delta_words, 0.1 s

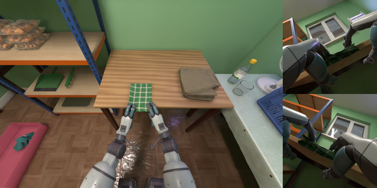R 58 639 320, -34 34 88, -12 -94 32, 75, tips 21 10 153, 30 105 155, 6 105 155. L -61 640 314, 23 34 91, -9 94 -33, 74, tips 22 -10 153, 30 -104 155, 6 -105 154. Base. Head 0 54. Camera 1382, 0 81 58, 100 0 0

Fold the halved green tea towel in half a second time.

R left 2 up 6 away 1 close 3t499499500i500498500m500497500 L left 2 up 5 away 1 tipaway 1 cw 1 close 2t500500500i500502499m500501500 B500500500
